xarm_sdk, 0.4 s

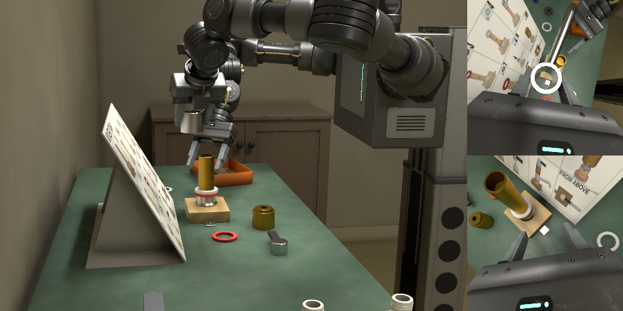R 520 10 924, 32 53 -79, 85 -52 0, 72. L 557 208 1077, 12 -61 -78, -98 -19 0, 51. Base. Camera 591 1472 1281, -10 -97 -22, -100 10 1
right.set_servo_cartesian([520.4, 10.0, 924.0, -180.0, -38.1, 58.5])
right.set_gripper_position(555)
left.set_servo_cartesian([557.1, 208.3, 1076.6, 179.9, -38.5, -78.7])
left.set_gripper_position(391)
base.move(0.0, 0.0, 0.0)

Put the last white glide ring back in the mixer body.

right.set_servo_cartesian([582.0, -77.1, 888.8, -179.9, -38.1, 58.5])
left.set_servo_cartesian([527.3, 132.2, 1046.8, 179.5, -39.5, -77.4])
left.set_gripper_position(316)
